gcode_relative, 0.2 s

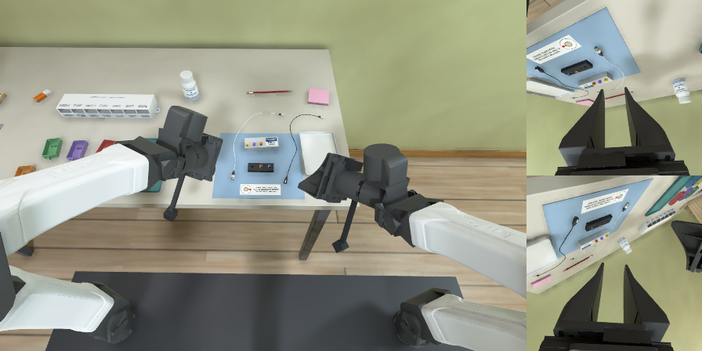R 344 -96 139, 63 63 -46, -29 73 62, 26. L 396 146 128, 64 -18 -75, 33 94 5, 26. Camera 24 1 691, 54 1 -84, 1 -100 0

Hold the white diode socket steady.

T1 G91 G1 X18.3 Y19.5 Z-3.4 A3.3 B7.1 C0.2 S25.9
T2 G91 G1 X17.2 Y-13.0 Z-9.2 A1.1 B7.3 C3.5 S26.1
